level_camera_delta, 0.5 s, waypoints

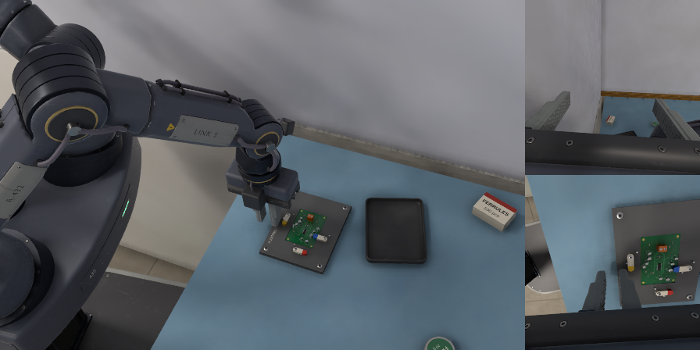R -86 950 674, 0 100 0, 91 -1 -41, 17. L -142 532 866, 92 7 -39, -40 4 -92, 110. Camera 980, -8 78 63, 99 10 0

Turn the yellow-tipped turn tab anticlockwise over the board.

R509507496500500500500 L500500500500500500500
